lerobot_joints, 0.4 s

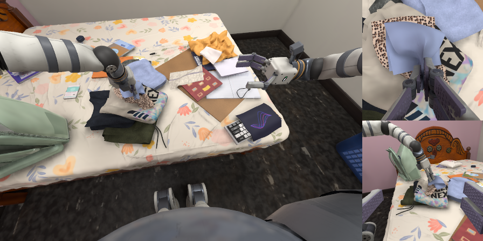R joints 135 59 15 80 36 -81 47, 430 -268 304, 19 98 -7, 98 -20 -10, 120. L joints 121 25 54 84 78 48 79, 561 155 150, 36 1 -93, 18 -98 6, 3. Torso joints 374. Camera 130 -10 592, 46 -7 -89, -16 -99 0
{"right_j1.pos": 135.2, "right_j2.pos": 58.6, "right_j3.pos": 15.5, "right_j4.pos": 79.8, "right_j5.pos": 35.8, "right_j6.pos": -80.7, "right_j7.pos": 46.6, "right_grip.pos": 100, "left_j1.pos": 120.9, "left_j2.pos": 25.1, "left_j3.pos": 53.7, "left_j4.pos": 84.4, "left_j5.pos": 78.4, "left_j6.pos": 48.4, "left_j7.pos": 78.8, "left_grip.pos": 3, "t1.pos": 374.2}

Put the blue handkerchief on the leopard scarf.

{"right_j1.pos": 135.1, "right_j2.pos": 58.6, "right_j3.pos": 15.5, "right_j4.pos": 79.8, "right_j5.pos": 35.9, "right_j6.pos": -80.7, "right_j7.pos": 46.6, "right_grip.pos": 100, "left_j1.pos": 119.0, "left_j2.pos": 25.0, "left_j3.pos": 51.9, "left_j4.pos": 87.7, "left_j5.pos": 72.9, "left_j6.pos": 46.9, "left_j7.pos": 85.4, "left_grip.pos": 5, "t1.pos": 374.2}
